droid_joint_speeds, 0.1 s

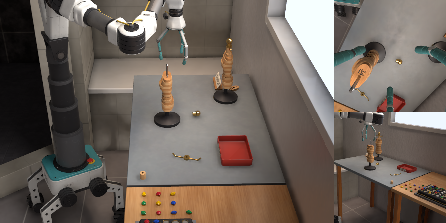R joints 63 73 -59 126 87 -99 73, 450 -353 285, 1 0 -100, 92 -39 1, 115, tips 0 -64 200, 55 32 199, -56 31 199. Torso joints 482. Base. Camera -516 -2111 1285, 39 74 -54, 89 -47 0

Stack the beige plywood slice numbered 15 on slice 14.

[0.00, 0.01, 0.00, 0.03, 0.01, 0.00, 0.02, 0.34, 0.000, 0.000, 0.000, 0.000, 0.000, 0.000, 0.000, 0.000, 0.000, 0.000, 0.075, -0.131, 0.49]
